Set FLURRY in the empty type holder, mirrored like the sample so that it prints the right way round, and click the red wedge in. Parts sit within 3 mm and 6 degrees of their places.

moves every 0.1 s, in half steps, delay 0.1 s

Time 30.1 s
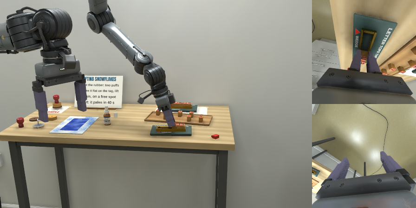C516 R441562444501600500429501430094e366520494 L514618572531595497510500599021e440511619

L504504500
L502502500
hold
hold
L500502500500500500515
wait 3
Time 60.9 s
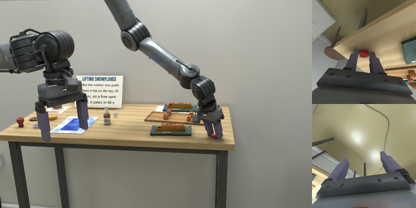C516 R441574444501600500429501430094e366533494 L556624556527594522436500577036e478527590

hold
hold
hold
hold
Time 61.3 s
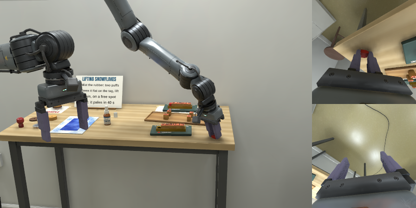C516 R441574444501600500429501430094e366533494 L556624556527594523436500577022e478527590

hold
L500498500500502500500
L500490500498512502500
L500484500498524506500
L500486500498544508500
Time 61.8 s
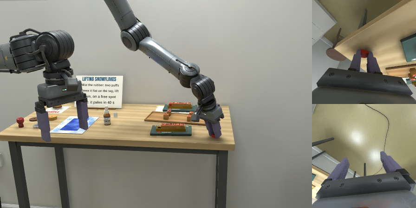C516 R441574444501600500429501430094e366533494 L556622556527594519444499583022e478527592

L502492498496564510500
L500498498496576508500
L500500498496580506500e526472543
L500500498496580502500
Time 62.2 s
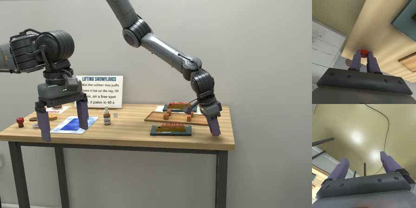C516 R441574444501600500429501430094e366533494 L556621555527596502495499600022e481523601

L502500498496578498500
L498502498496574496500
L498502500496568494500
L500502500496554492500
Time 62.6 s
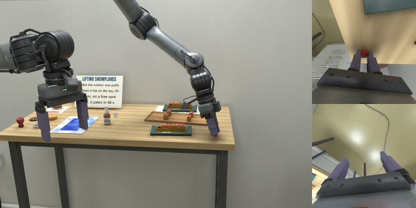C516 R441574444501600500429501430094e366533494 L556622555526595484550501586022e487516608

L500506500496540492500
L500512498498522496500
L502514498500508498500
L502508498
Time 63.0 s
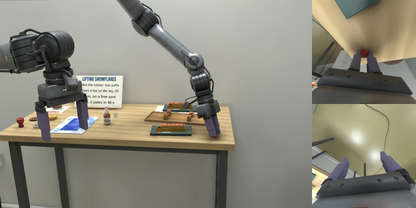C516 R441574444501600500429501430094e366533494 L556624554526594477567500575022e488515609

hold
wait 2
L500502500500500500514
hold
hold
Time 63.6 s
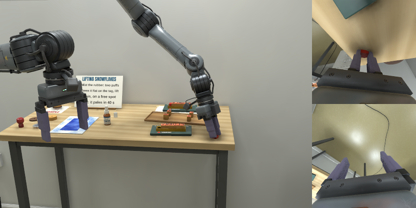C516 R441574444501600500429501430094e366533494 L556624555526594477567500575022e488515608

hold
hold
hold
L500496500
L500480500502502500500
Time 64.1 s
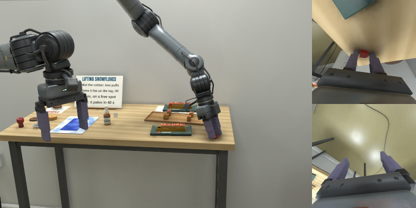C516 R441574444501600500429501430094e366533494 L556624555526594477566500575036e488515609

L500466500508508496500
L500472502527526487500
L500486500547546482500
L500494498557556482500
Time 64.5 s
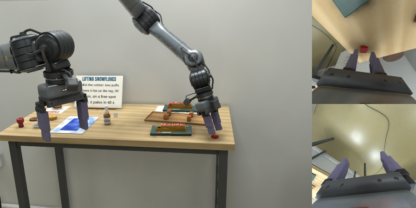C516 R441574444501600500429501430094e366533494 L556619555529595487576485563036e492512611

L500498500563560483500
L498500502566558489500
L500500500566556495500
L500498500568554499500
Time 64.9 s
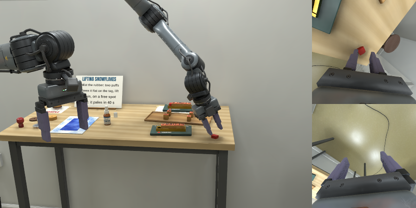C516 R441574444501600500429501430094e366533494 L555618555540590517590458509036e498511600

L498498500570552503500
L496498498570548509500
L498498498567544513500
L498498498559536514500
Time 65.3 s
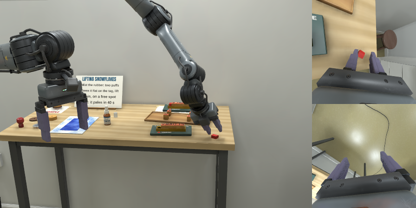C516 R441574444501600500429501430094e366533494 L555618555547578542586469460036e501513587

L498498500549526512500
L498498498532516509500
L498498498520510505500
hold
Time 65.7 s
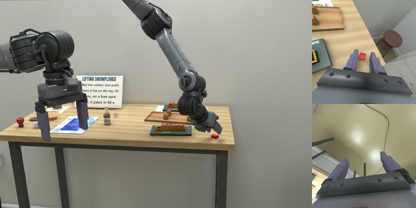C516 R441574444501600500429501430094e366533494 L555618555552564557576496435036e499515572

hold
L498502500500500500500
hold
hold
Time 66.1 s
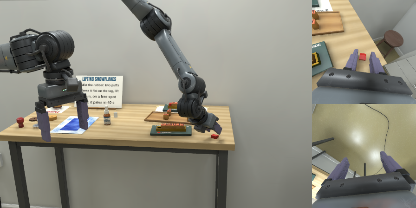C516 R441574444501600500429501430094e366533494 L555618555552562559575500433036e499516570

hold
hold
L500512500
L500524500500498500500
L498524498
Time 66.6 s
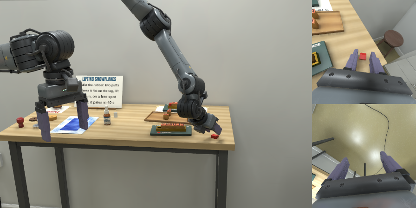C516 R441574444501600500429501430094e366533494 L555620555552562559575500434036e497517567

L500518498
L500510500
hold
hold
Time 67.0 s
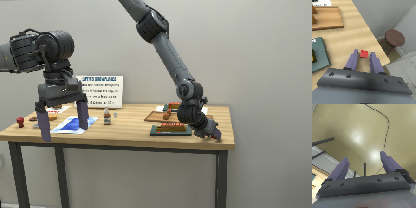C516 R441574444501600500429501430094e366533494 L555623554552562559575500434036e496517564

L502500502
hold
L500500500500500500464
hold
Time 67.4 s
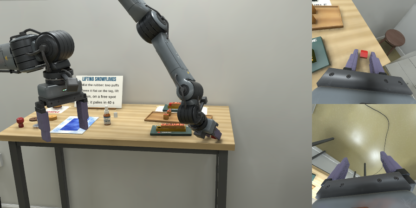C516 R441574444501600500429501430094e366533494 L555623554552562559575500434036e496517564

hold
hold
hold
hold
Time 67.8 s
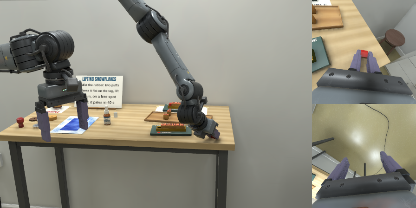C516 R441574444501600500429501430094e366533494 L555623554552562559575500434020e496517564

L500496500
L500478500
L498454502500498500500
L496426504498496498500
L488412504490492494500
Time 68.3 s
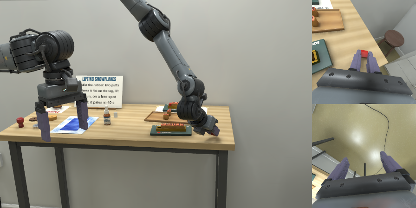C516 R441574444501600500429501430094e366533494 L554616554551562559576499435020e500515575

L467430513467478477500
L443458524442462462500
L427482529430454459500
L425496529426450459500
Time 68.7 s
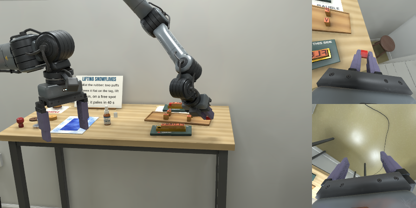C516 R441574444501600500429501430094e366533494 L547603557553568551583472451020e497514594

L425504527424446463500
L423506527425446469500
L427504525429448475500
L433504521431450479500
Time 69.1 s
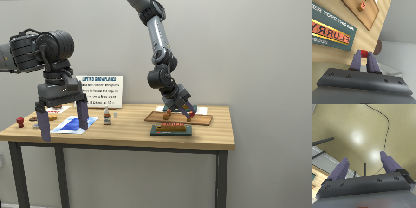C516 R441574444501600500429501430094e366533494 L528603564558576530574436520020e498502617

L439502518435452483500
L445502518441456486500
L447502520446460490500
L445504520442458492500
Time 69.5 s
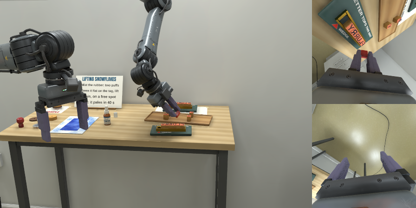C516 R441574444501600500429501430094e366533494 L516603567559579515553447566020e503494618

L441504522438452492500
L443512522440454494500e478534495
L451526520448462496500
L466532511464474499500
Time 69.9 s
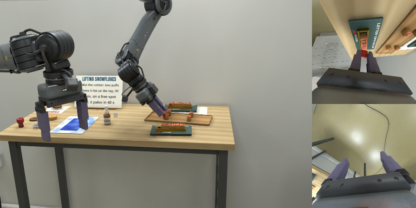C516 R441574444501600500429501430094e366532494 L503605572561580500523483596020e502497616

L484530505482486501500
L498520500
L500510500
hold
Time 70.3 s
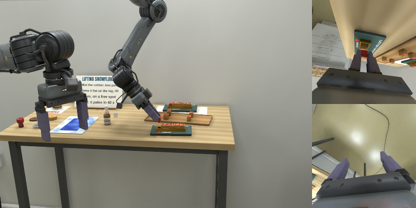C516 R441574444501600500429501430094e366532494 L499611573562579494510500600020e497503616

hold
hold
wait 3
L502514500
L502526498
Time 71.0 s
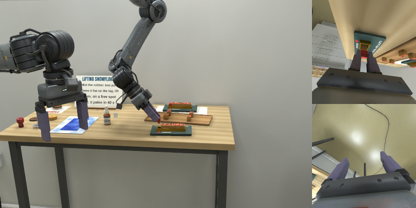C516 R441574444501600500429501430094e366532494 L499611573561579494510500599020e496504616

L500526498
L500522500
L500520500
L500514500
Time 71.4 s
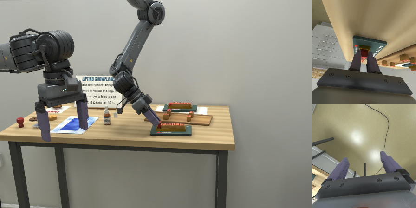C516 R441574444501600500429501430094e366532494 L499616573561579494510500599020e495506615

L500506500
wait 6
L500500498500500500511
hold
hold
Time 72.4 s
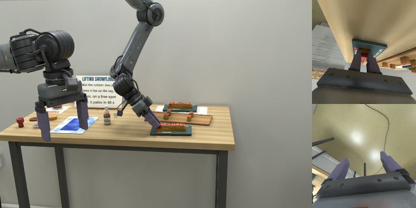C516 R441574444501600500429501430094e366532494 L499618573561579494510500599020e494507615

hold
hold
hold
L500496500500500506500
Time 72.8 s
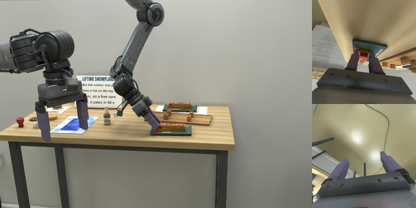C516 R441574444501600500429501430094e366532494 L499618573561579494510500599031e494507615

L500488500503500520500
L502486502503500532500
L500490502504500538500
L496496502504500540500
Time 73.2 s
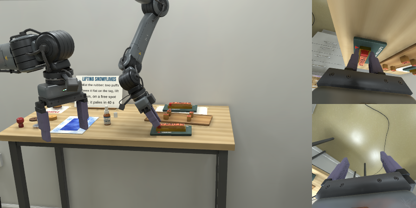C516 R441574444501600500429501430094e366532494 L499616573544590495510500599031e501494620

L496498500506500540500
L496498502506500544500
L496498502506500548500
L498496506506500540500
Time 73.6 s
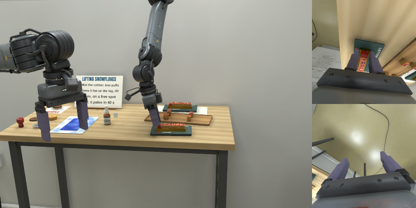C516 R441574444501600500429501430094e366532494 L498616573514599498511500599031e507486620

L498496504505500528500
L498498502503500516500
hold
hold
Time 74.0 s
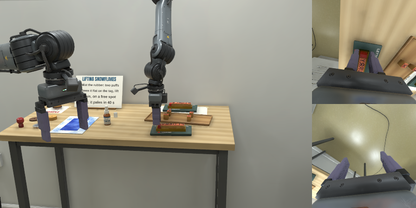C516 R441574444501600500429501430094e366532494 L498615573500600500510500599031e508485619

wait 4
L502500500500500500468
hold
L500500500
hold
